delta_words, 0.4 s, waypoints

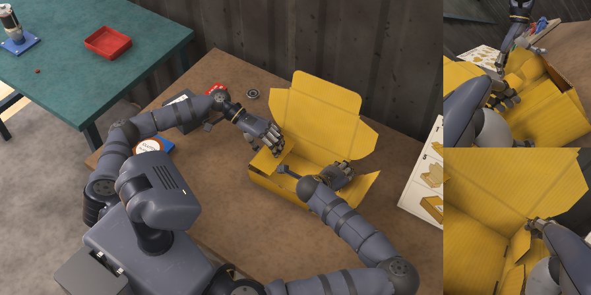R 189 1300 894, 7 99 15, 63 -16 76, 96, tips 15 -37 106, 21 125 111, 4 126 112, -13 127 109, -28 117 92. L 23 1302 1045, 39 88 -29, -70 48 52, 57, tips 15 -11 124, 21 -83 125, 4 -83 125, -13 -83 122, -28 -85 109. Base. Camera 1370, -7 77 64, 100 9 0

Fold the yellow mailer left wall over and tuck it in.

R left 2 down 6 away 2 tipnear 1t500505504i500498501m500499500r500495504l500501499 L down 1 away 1 tipaway 0 close 1t500500500i500501500m500501500r500501500l500500500 B500500500
